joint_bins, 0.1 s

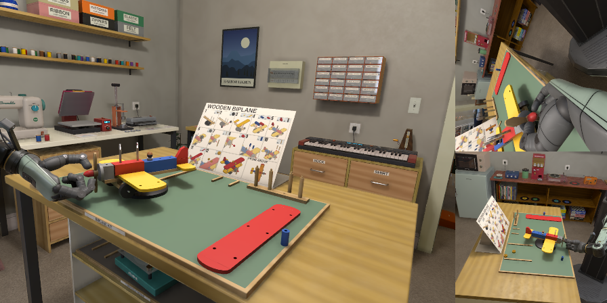R joints -1 0 89 -63 -104 -132, 408 -238 88, 23 -97 -1, -69 -16 -71, 15, tips 23 32 128, 23 80 130, 8 52 88, -13 49 77. Torso joints 755. Base. Camera -401 -254 332, 89 -41 -22, -41 -91 5

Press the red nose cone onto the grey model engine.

128 128 128 128 128 128 33 128 128 128 128 128 128 128 128 128 128 128 128 128 128 128 128
